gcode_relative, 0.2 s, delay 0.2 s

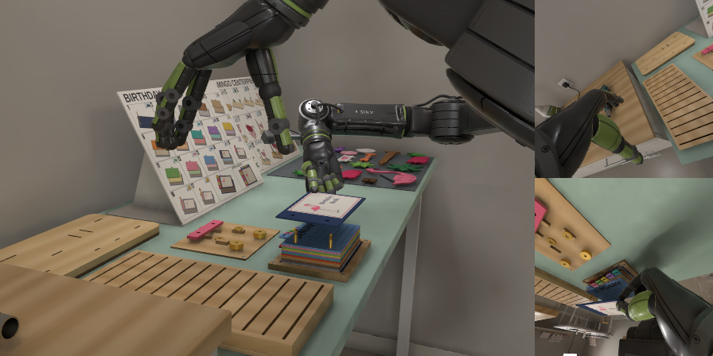R 458 -230 68, -21 97 -6, -19 -11 -98, 0, tips 16 41 123, 18 52 125, 7 45 62, -10 42 56, -22 42 51. L 457 239 240, 0 0 -100, -100 0 0, 96, tips 15 12 123, 21 -106 124, 4 -106 125, -13 -107 122, -28 -104 102. Base. Camera 261 763 331, 27 -93 -23, -96 -29 2

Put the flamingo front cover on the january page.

T1 G91 G1 X1.2 Y0.8 Z-8.9 A0.0 B0.1 C0.5 S0.0
